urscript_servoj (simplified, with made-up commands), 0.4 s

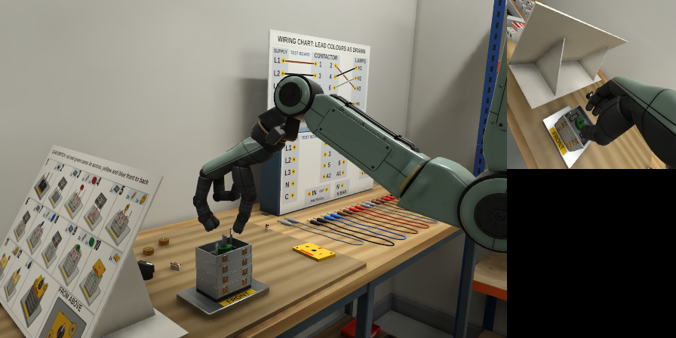R joints -32 -3 122 11 -84 -14, 429 287 159, -1 2 -100, 66 75 1, 32, tips 19 31 148, 31 82 150, 9 82 149, -13 48 79. Torso joints 796. Base. Camera -262 517 399, 91 -37 -19, -38 -93 2
servoj([-0.5575, -0.0448, 2.1306, 0.1899, -1.4576, -0.2394])
rq_move(184)
set_thumb([0.019, 0.031, 0.148])
set_index([0.031, 0.082, 0.150])
set_middle([0.009, 0.082, 0.149])
set_ring([-0.013, 0.048, 0.079])
set_torso([0.796])
set_base([0.000, 0.000, 0.0000])

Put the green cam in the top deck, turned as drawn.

servoj([-0.4812, 0.0109, 2.0800, 0.3825, -1.5542, -0.5457])
rq_move(183)
set_thumb([0.020, 0.030, 0.148])
set_index([0.030, 0.082, 0.150])
set_base([0.000, 0.000, -0.0003])
